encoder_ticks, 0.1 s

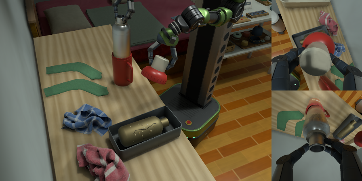R joints -20 8 118 -45 -102 -89, 566 -143 414, 47 8 -88, -16 99 0, 35, tips 0 -26 145, 12 27 146, -12 25 146. L joints -1 4 105 28 -54 120, 642 189 337, 50 11 -86, 62 -73 27, 57, tips 0 38 145, 12 -37 146, -12 -36 146. Torso joints 823. Base. Camera 1317 730 959, -52 -53 -67, -72 70 0
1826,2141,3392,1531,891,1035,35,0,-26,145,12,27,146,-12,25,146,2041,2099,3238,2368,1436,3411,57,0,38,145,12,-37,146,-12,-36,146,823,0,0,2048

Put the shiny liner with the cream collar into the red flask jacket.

1828,2124,3374,1537,917,1060,20,0,-13,141,12,13,142,-12,14,143,2041,2098,3239,2367,1436,3411,42,0,0,132,12,-4,136,-12,-3,135,823,0,0,2048
